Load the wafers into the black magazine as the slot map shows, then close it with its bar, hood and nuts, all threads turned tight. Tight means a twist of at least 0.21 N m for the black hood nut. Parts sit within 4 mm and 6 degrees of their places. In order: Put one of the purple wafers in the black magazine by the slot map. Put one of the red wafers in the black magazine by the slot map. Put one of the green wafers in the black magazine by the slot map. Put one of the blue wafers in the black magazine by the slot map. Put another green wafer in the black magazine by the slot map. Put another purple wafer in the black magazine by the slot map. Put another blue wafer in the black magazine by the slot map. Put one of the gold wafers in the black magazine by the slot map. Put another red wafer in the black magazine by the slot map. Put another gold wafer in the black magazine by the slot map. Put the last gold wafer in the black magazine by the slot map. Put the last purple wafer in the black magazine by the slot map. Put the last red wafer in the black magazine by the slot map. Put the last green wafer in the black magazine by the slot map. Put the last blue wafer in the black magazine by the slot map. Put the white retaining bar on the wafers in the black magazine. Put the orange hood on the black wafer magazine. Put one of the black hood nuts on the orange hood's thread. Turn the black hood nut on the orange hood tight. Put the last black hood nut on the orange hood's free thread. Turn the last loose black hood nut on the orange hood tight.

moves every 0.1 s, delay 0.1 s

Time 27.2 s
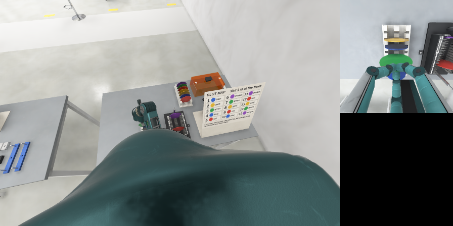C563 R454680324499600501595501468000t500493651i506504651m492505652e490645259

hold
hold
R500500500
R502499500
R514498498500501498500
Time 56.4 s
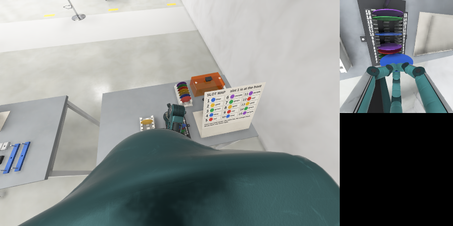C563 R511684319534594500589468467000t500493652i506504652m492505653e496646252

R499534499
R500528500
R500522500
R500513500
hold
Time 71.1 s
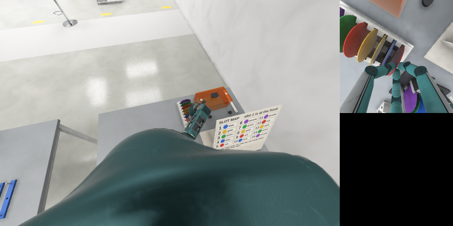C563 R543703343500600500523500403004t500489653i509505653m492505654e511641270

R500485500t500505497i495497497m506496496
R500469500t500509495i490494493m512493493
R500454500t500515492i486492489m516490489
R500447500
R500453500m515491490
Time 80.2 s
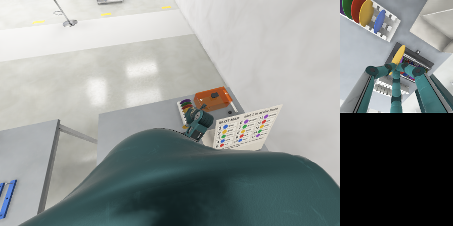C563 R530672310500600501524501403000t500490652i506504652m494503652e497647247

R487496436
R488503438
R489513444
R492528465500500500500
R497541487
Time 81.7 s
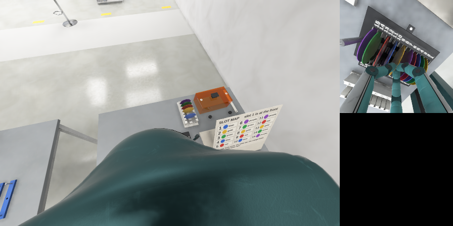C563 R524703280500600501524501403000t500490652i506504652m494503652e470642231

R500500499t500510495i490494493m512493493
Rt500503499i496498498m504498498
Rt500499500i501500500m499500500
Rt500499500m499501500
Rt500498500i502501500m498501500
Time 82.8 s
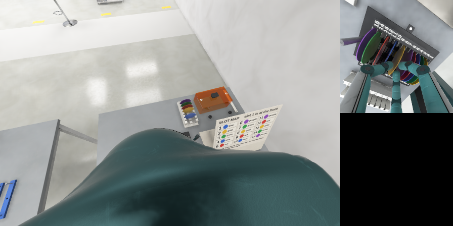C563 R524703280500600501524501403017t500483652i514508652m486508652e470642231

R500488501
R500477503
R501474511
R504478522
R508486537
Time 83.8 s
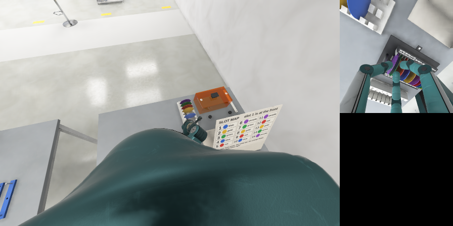C563 R529691312500600500524500403020t500482652i516509653m484509653e496647246

R510500562
R511500562
R512500562
R511501561
R510505554
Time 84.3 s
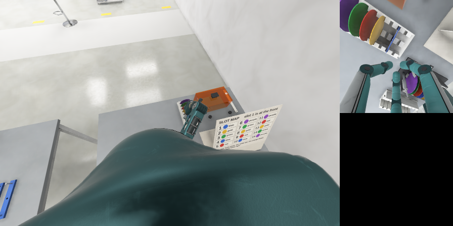C563 R534691342500600500524500403020t500482652i516509653m484509653e507643268

R508509544
R506514528
R504517514
R503513505
hold
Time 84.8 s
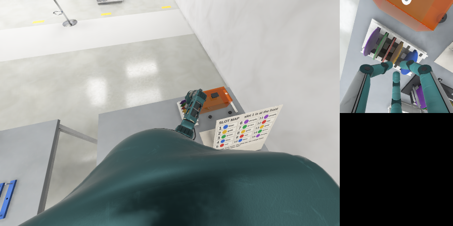C563 R537697363500600500524500403020t500482652i516509653m484509653e514633286

hold
hold
hold
R500508500499501500500t500503500i497498500m503498500
R500515500t500505500i495497500m505497500
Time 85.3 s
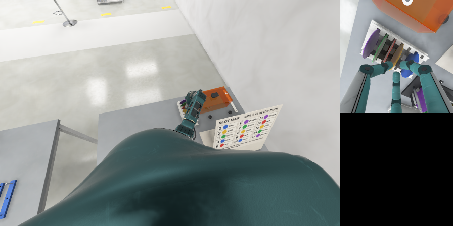C563 R538697363500600501524501403020t500482652i516509653m484509653e514634286

R500514500
R500509500t500505500i495497500m505497500
Rt500505500i495497500m505497500
Rt500505500i495497500m505497500
R500500499t500505500i495497500m505497500
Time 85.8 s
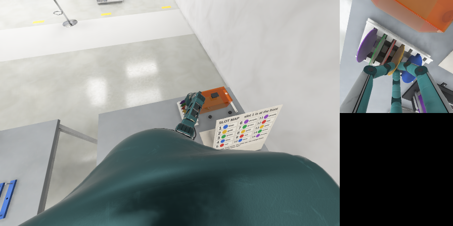C563 R538703363500600500523500403007t500488653i510506653m490506653e514633287

R500498499t500502499i497498498m503498498
R500485500t500507496i492495494m508495494
R500469500t500511493i487492490m513492490
R500454500t500513493i485492490m515491490
R500447500
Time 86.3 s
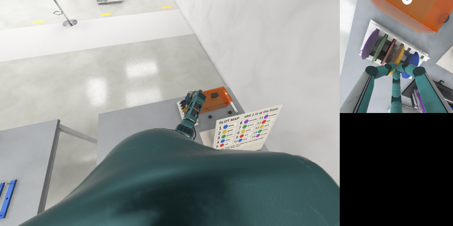C563 R537694363500600500523500403000t500490652i506504651m494504652e514634285

R500454500
R500466500
R500482500
hold
hold
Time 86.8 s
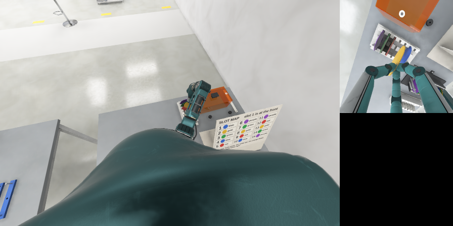C563 R538676363500600500523500403000t500490652i506504651m494503652e514633287

R502498486
R504497470500500501500
R505496453500500503500
R504494442500500505500
R501494438499500505500
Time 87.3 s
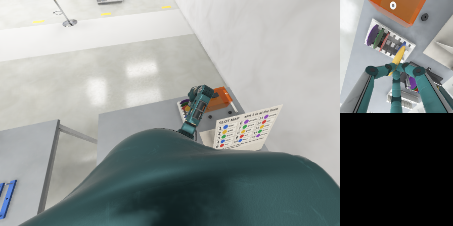C563 R539675348497600500523501403000t500490652i506504651m494503652e513639274

R496495437499499505500
R490495438499499505500
R484495440499499505500
R477495442499499506500
R473496446498500505500
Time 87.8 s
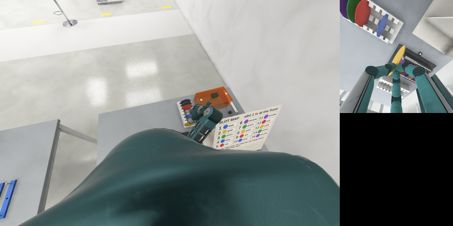C563 R534671315488599501524504403000t500490652i506504651m494503652e503646253

R474501454498500504500
R478508465499499504500
R486519478
R493528489499500501500
R497535496
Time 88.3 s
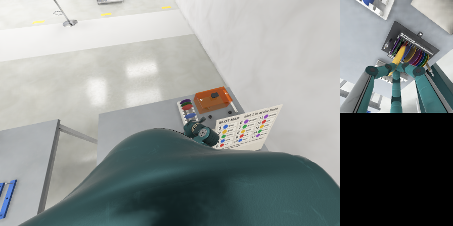C563 R523676296483598500524504403000t500490652i506504651m494503652e490647241

R500538500
R500537500
R500534500
R500528500
R500522500
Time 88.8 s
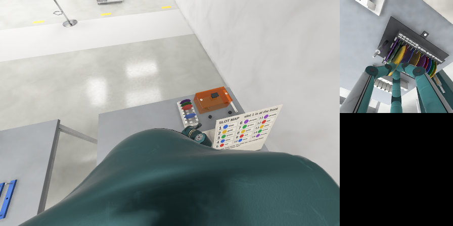C563 R523695295482598499524503403000t500490652i506504651m494503652e486646238

R500512500
hold
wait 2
Rt500506497i493496496m507496496
Rt500499500i499500500m501500500
Ri501500500m499500500
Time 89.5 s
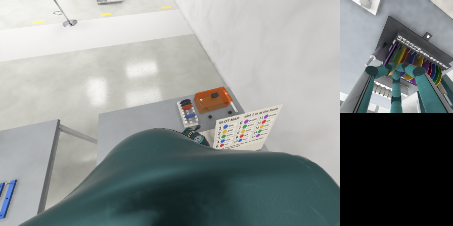C563 R523700295482598499524504403000t500490652i506504652m494504652e486646237

Rt500499500i501501500m499501500
Rt500499499i502501499m498501499
Rt500498499i502501499m498501499
Rt500493499i507504500m492504500
Ri507504501
Rt500496500
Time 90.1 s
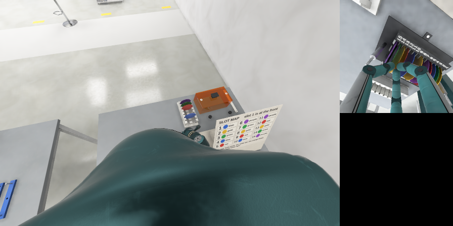C563 R523700295482598499524504403011t500485652i511506651m489506651e486646237

Ri504502501
R501494503i504502502
R503481508i504503502
R509476522500500498500i502501501
R516482541500500495500
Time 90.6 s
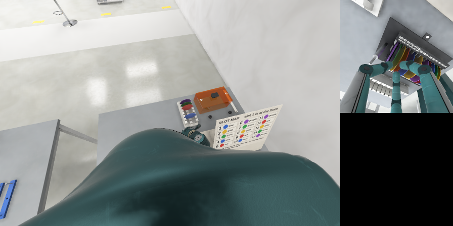C563 R523696297483598500524504403020t500481652i516509653m485509652e487646238

R520491556501500493500
R520497562501501493500
R517499564501501492500
R512499565502500492500i499500499
R508499565502500492500
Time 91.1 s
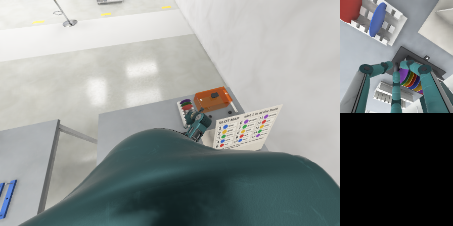C563 R533691329496600500523501403020t500481652i517510653m484509652e505645260

R504500565502501492500
R499500565502501492500
R495500566503500492500
R492502565503500492500
R490506562502500492500
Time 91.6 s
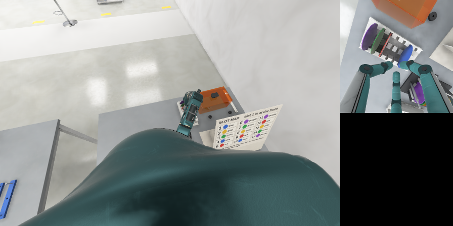C563 R534691361508600502523500403020t500481652i516509652m484509652e509637281

R490512550502500494500
R494518531
R498518513501500499500
R500509503
hold
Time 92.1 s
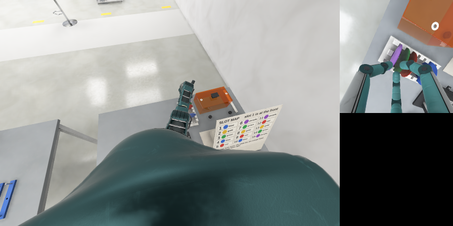C563 R531697383517599503523499403020t500481652i516509652m484509652e509623302

hold
hold
hold
R500509500t500502500i499499500m502499500
R500516500t500504500i497498500m504498500
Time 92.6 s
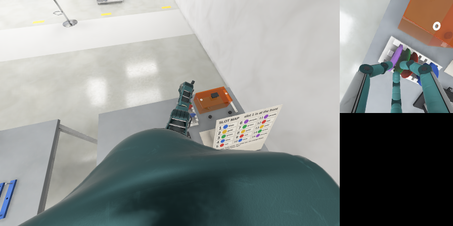C563 R531698383517599504523500403020t500482652i516509652m484509652e509623302

R500514500
R500508501t500504500i497498500m504498500
Rt500504500i496498500m504498500
Rt500504500m504498500
Rt500504500i496498500m504498500
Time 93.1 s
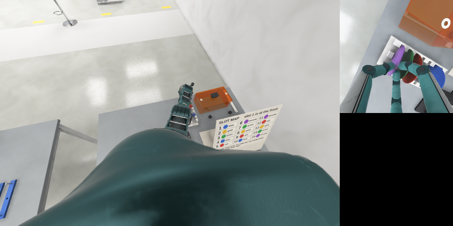C563 R531703383517598504523500403010t500487652i512507652m489506652e510619305

R500498499t500504500i496498500m504498500
R500485500t500499500i496498500m500500499
R500470500i496497500m499500500
R500454500i495497500
R500447499t500506498i495497497m506497498
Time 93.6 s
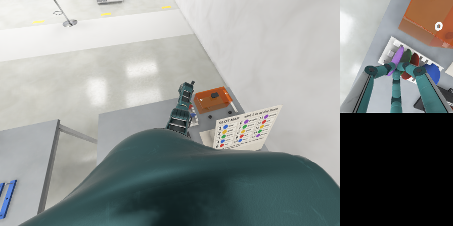C563 R531697383517599504523500403004t500488653i508504653m491505652e509623301

R500453500500501500500t500511496i491495493m512493494
R500466500t500514494i487492490m517490490
R500482500
hold
hold
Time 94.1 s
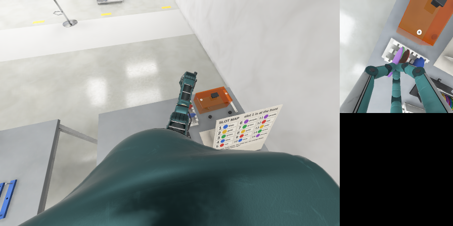C563 R531676383517598504522501402000t500490652i506503652m494504652e509625299

R502491491
R504483478
R508485459500500502500
R510492444499500503500t500512494
R510497436499500504500
